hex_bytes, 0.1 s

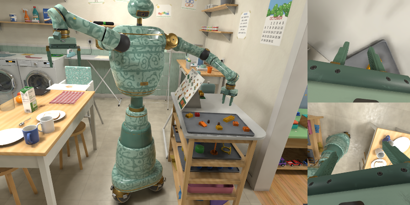R -408 187 902, 0 100 0, -91 0 -42, 110. L 588 526 1361, 1 100 2, 70 1 -72, 46. Base. Camera 610, 2 37 93, 100 -5 0

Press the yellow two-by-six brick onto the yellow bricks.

80080080080080080000080080080080080080094287F7BB7AD
